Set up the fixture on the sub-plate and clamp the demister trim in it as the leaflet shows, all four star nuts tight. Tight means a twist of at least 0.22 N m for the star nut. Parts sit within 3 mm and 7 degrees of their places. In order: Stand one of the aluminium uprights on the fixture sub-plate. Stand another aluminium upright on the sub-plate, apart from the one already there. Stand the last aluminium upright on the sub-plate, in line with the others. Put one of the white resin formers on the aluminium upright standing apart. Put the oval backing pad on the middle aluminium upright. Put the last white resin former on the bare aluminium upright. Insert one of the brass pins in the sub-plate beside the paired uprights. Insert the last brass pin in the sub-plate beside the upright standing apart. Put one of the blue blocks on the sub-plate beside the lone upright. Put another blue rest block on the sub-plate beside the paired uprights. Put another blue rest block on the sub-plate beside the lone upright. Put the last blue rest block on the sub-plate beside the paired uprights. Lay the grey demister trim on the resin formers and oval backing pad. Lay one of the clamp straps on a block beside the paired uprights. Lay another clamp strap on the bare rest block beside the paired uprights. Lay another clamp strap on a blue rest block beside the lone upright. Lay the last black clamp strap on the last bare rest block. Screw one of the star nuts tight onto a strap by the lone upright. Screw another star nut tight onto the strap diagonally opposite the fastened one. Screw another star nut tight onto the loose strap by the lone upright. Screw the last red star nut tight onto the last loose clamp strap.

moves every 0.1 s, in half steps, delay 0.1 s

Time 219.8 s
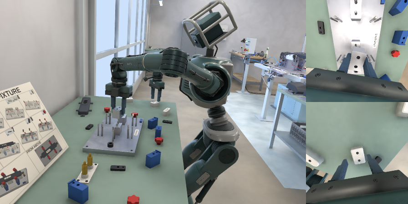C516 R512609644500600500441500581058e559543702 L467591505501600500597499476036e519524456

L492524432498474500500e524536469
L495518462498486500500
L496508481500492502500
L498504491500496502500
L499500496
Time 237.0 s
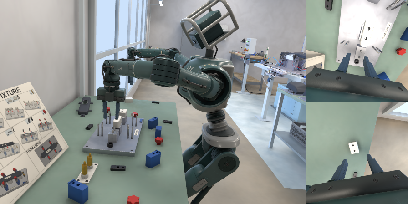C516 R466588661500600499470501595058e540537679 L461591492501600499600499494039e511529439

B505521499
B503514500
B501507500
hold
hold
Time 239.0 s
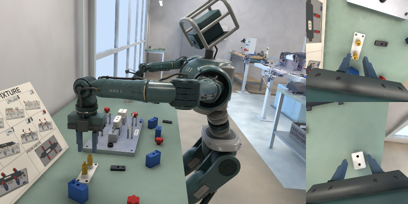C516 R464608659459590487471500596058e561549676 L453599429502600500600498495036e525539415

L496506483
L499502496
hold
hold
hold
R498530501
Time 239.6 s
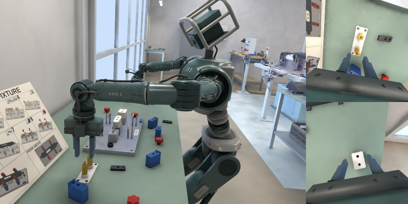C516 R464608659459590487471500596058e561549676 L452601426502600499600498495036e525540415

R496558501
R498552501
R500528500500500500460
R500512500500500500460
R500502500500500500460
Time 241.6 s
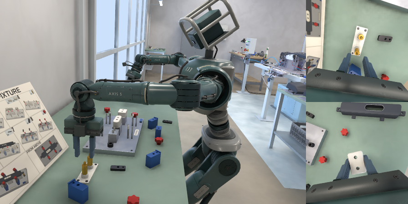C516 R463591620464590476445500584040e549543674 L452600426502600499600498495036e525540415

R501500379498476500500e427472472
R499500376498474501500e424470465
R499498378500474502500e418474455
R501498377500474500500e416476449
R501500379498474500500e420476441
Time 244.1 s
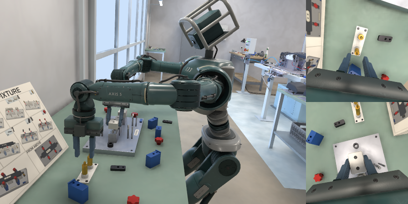C516 R466598489498590456400501506040e490543585 L452600426502600499600498495036e525540415

R500500500
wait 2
R498504500
R498508500
R500512500
R500514500
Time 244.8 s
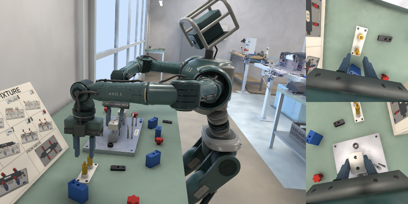C516 R465599489498590456400501506040e490543585 L452601426502600499600498495036e525540415

R500518500
R500522500
R500516500
hold
hold
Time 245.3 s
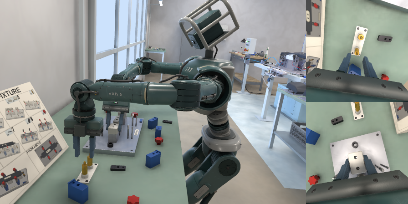C516 R465603489498590456400501506040e490545585 L452600426502600499600498495036e525540415

R500502500500500500512 L500522498
L500546498
R500494500 L500554498e498504501
R500480500 L500548500e498504501
R500462500 L498534501
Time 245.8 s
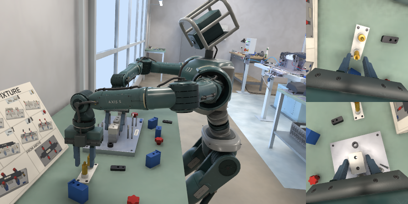C516 R465602489498590457400501506052e490545585 L452610425502600499600498495036e524542415

R498450500500500500492 L500526500500500500464
R497448503 L500512500
R498448510500502500500 L500500500
R496462534504504501500 L500484500
R491476562506508499500 L500468500
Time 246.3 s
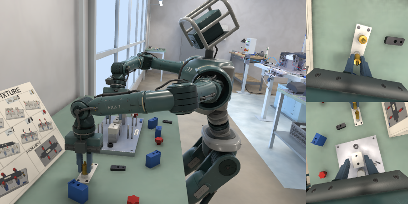C516 R465589491498590457400501507044e490539586 L452614425502600499600498495017e523543415

R486490591509512498500e500474568 L501450502
R481498611511514497500e505474581 L505442503
R481502621513516497500 L527458515
R483504621513516497500 L550480531
R482502623513516497500 L570494552
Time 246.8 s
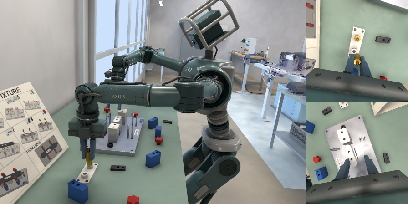C516 R460588519494594466402501520044e491532605 L456602428502600499600498495017e527541414

R482502625515516496500 L579498571
R482502623515516496500 L570500585
R483502621514516495500 L550500592e500496500
R480500625514516495500 L525502601502500499500e470476513
R482502625514516495500 L501502607e442470525
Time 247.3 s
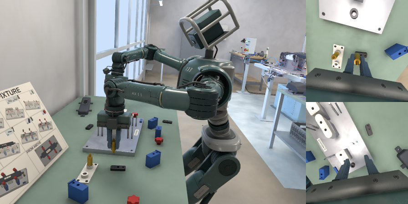C516 R455588553493598480406501535044e497530627 L472602449501600498600499495017e536544410

R482502623514516493500 L477500603e420470540
R483500621514516493500 L464504596e416472548
R483502621512516493500 L466510570e437482540
R483500621512516495500 L477514542
R484500616512516495500 L487512521
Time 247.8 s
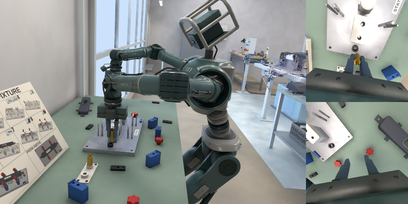C516 R449588588497600492413501549044e505530642 L466604473501600499600499495017e517536420

R488500602510514494500 L492508508
R491500572507510496500
R493500546507506498500
R497500520 L500498500
R499500504
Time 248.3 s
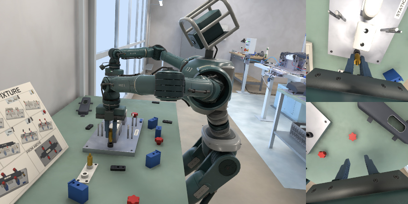C516 R446588608500600499418501557044e510531649 L464605475501600499600499495017e514536422

R500500500500500500500
L500500500
hold
L499506498
L499510498
L500512498
L500512500
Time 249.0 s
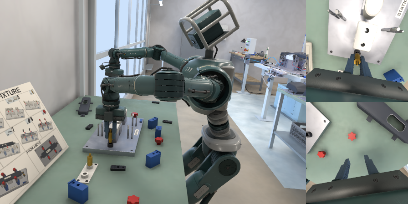C516 R446588609500600499418501557044e510531649 L464606475501600499600499495017e514537422

L500516500
L500520500
L500514500
hold
hold
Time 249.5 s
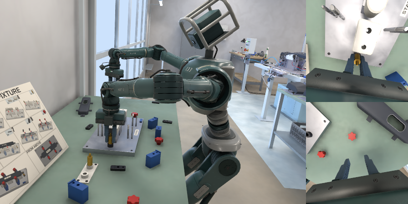C516 R446588609500600499418501557044e510531649 L464610475501600499600499495017e513538422

L500502498500500500512
hold
L500502500
hold
L500494500
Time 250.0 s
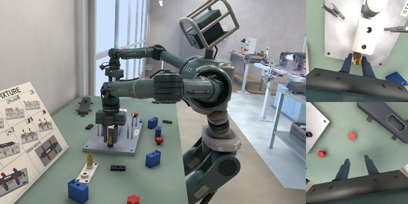C516 R446588609500600499418501557044e510531649 L464610475501600499600499495029e513538422

L500482500
L500464500
L500442500
L499440498500500500507e508476500
Re499490496 L499454496
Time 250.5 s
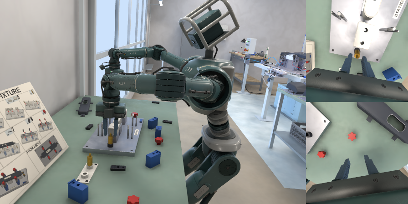C516 R446588609500600499418501557044e510531649 L464601475501600499600499495029e515536422

L493472480
L482488455
R500500500 L474498428
L466502403
L462506394
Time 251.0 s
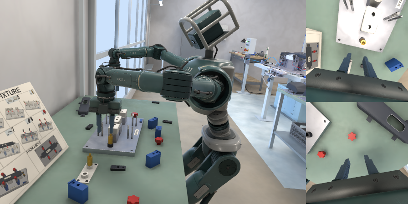C516 R446588609500600499418500557044e511530649 L460596462501600499600499495036e519535419

L464512394e517510488
L473518417e510502494
L480522446e500508498
L489518470e498508500
L497510489
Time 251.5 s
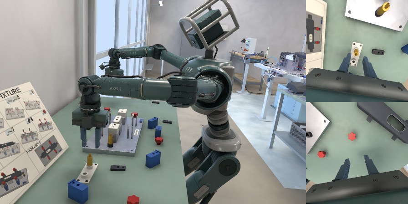C516 R446588609500600499418500557044e510530649 L453600440502600500600498495036e523538416

hold
hold
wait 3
L500500502
hold
L500500502
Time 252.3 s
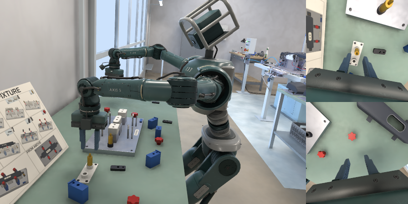C516 R446588609500600499418501557044e510530649 L453601440501600499600499495036e523539416

hold
hold
L500522498
L500544498
L500554498
L500550500
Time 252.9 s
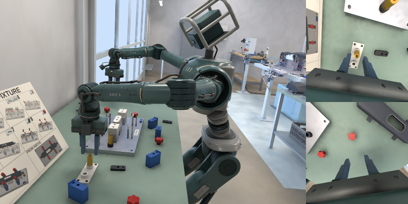C516 R446588609500600499418501557044e510530649 L453607440501600499600498495036e522540416

L500538500
L500524500500500500464
L500512500
hold
hold
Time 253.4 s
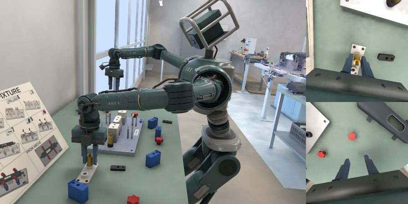C516 R446588609500600499418501557044e510530649 L453614440502600499600498495020e521543417

hold
hold
L500496500
L500484500
L500466500
L500440502e506478499
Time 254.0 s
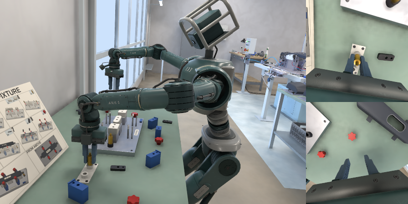C516 R446588609500600499418501557044e510530649 L453613440502600499600498495017e521542416

L501422506
L504416528
L508420551
L511436581
R500500500 L516460605e472472524
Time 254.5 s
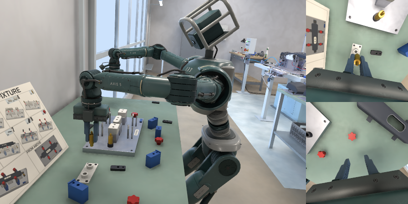C516 R446588608500600499418501557044e510530649 L453593446501600499600499495017e522536417

L519482618e466468531
L518496620
L518500620
L518500620
L519500618e448478559
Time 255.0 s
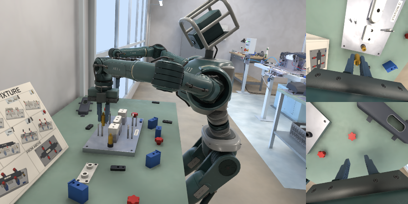C516 R446588608500600499418501557044e510530649 L457588477501600499600499495017e511529426

L518500620e449474568
L518500620e451476575
L517500617
L516500619
L518500620e459488593
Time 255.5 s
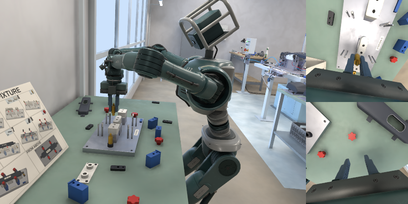C516 R446588608500600499418500557044e510530649 L462588510501600499600499495017e497524446

L517498617e468486597
L516500619e473492603
L517500615e479498602
L516502611e486502600
L511514589
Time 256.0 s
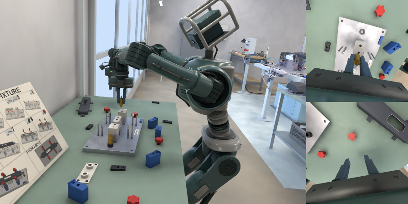C516 R446588608500600499418500557044e510530649 L466588544501600499600499495017e488521474

L509530564
L505554532
L500570510
L500558502e492526506
L500538500e497512505
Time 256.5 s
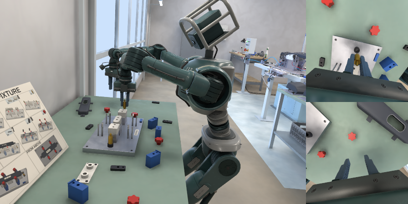C516 R446588608500600499418500557044e510530649 L468599559500600499600499495017e485528488

L500520498
L500510498
hold
hold
hold
